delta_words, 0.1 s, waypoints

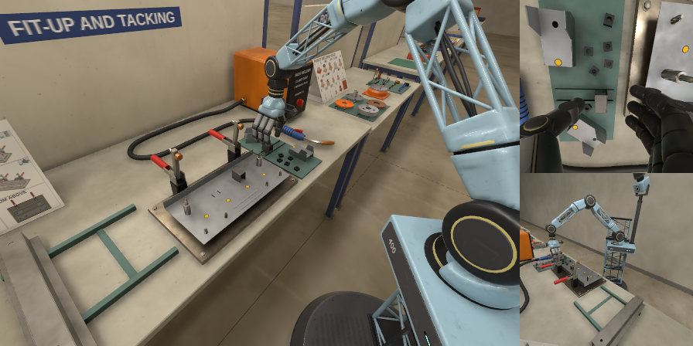R 74 531 883, -4 100 -7, -66 -7 -75, 74, tips 0 -49 176, 30 48 178, 0 47 178, -30 47 178. Base. Camera 1433, 3 64 77, 100 -5 0

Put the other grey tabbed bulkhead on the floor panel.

R left 7 down 9 away 16 tipaway 1 open 1t500499500i500500500m500500500r500500500
